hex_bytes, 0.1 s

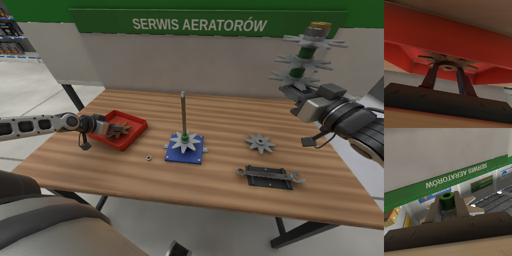R 270 187 367, -28 1 96, -96 0 -28, 26. L -356 454 491, 30 70 65, -91 0 42, 39. Base. Head 27 43. Camera 494, 0 68 73, 100 0 0

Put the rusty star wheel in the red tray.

800800800800800800D90804801805800800800AE4800800800800800
